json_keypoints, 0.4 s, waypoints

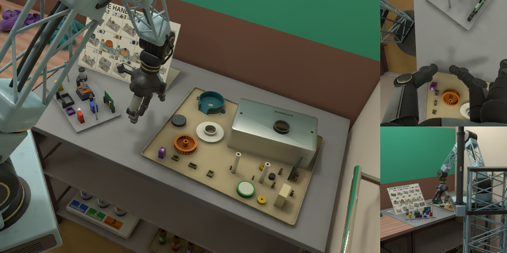R 504 269 958, -23 -2 -97, 74 65 -19, 26, tips 0 -26 175, 30 125 157, 0 24 178, -30 124 157. Base. Camera 196 -561 1823, 37 59 -72, 89 -44 9
{"arm": {"points": [531.0, 272.1, 1074.6, 486.6, 254.4, 962.2, 520.5, 284.3, 953.5], "thumb": [0.0, -25.7, 175.5], "index": [30.3, 124.7, 156.6], "middle": [0.0, 23.7, 178.0], "ring": [-30.3, 124.5, 156.7]}, "base": [0.0, 0.0, 0.000]}

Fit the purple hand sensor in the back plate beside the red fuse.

{"arm": {"points": [535.4, 235.9, 1073.6, 505.1, 213.7, 957.3, 523.8, 256.2, 953.6], "thumb": [0.0, -26.1, 175.6], "index": [30.3, 125.5, 156.1], "middle": [0.0, 23.4, 177.9], "ring": [-30.3, 125.0, 156.7]}, "base": [-0.1, 0.0, 0.000]}
